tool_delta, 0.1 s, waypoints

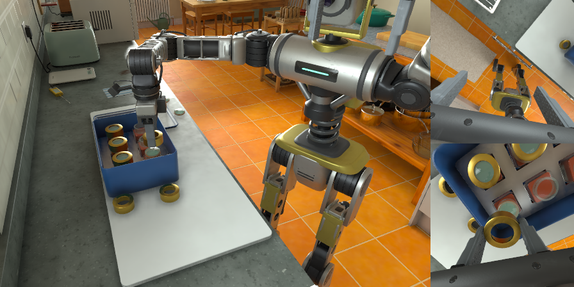R -174 460 745, 0 100 0, -9 0 100, 53. L 206 134 499, 0 100 0, -74 0 67, 110. Base. Camera 615, 0 54 84, 100 1 0

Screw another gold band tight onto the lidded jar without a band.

R509515514500500487490 L500500500
